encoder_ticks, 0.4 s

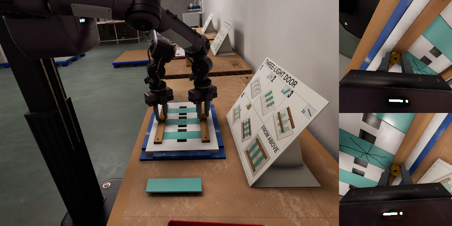R joints 80 -10 -126 49 -57 14 -145, 525 33 47, 0 0 -100, 86 51 0, 26. L joints 64 20 -101 98 -73 -27 106, 346 38 47, 0 1 -100, 86 51 0, 26. Torso joints 807. Base. Camera 465 -772 489, -9 88 -46, 99 5 -9
2959,1931,615,2601,1398,2203,403,26,2776,2281,898,3160,1215,1741,3259,26,807,0,0,2048

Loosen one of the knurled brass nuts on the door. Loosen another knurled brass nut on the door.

2993,1921,547,2635,1454,2252,196,37,2775,2280,900,3163,1213,1736,3530,37,806,0,0,2048
